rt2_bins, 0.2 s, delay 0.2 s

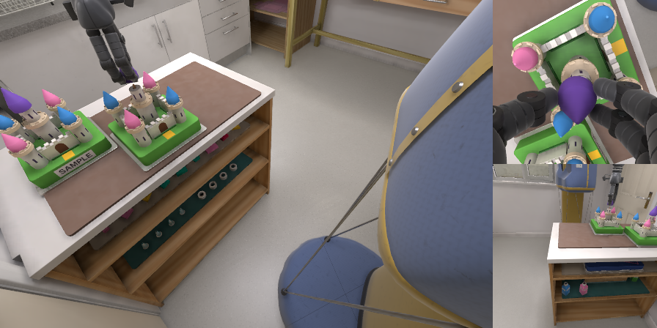R 784 -50 1025, 1 0 -100, -70 72 -1, 33, tips 0 -28 177, 15 28 178, -15 27 178. Camera 250 279 1305, 32 -52 -79, -89 -45 -6

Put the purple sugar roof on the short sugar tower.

0 128 128 128 128 128 128 224 128 128 128 128 128 128 128 128 128
